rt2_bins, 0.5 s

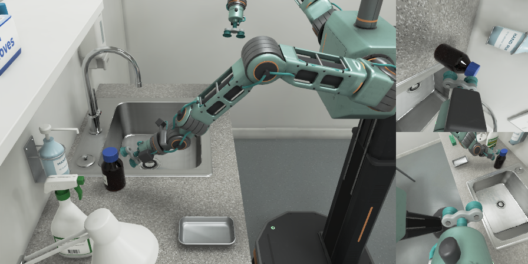R 443 -143 379, 11 70 -71, 99 -13 2, 40. L 790 227 123, 85 -9 -51, 51 -5 86, 40. Camera 584 1135 861, -1 -82 -58, -100 1 1

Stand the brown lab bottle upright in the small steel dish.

0 128 128 128 128 128 128 0 141 127 151 138 211 138 0
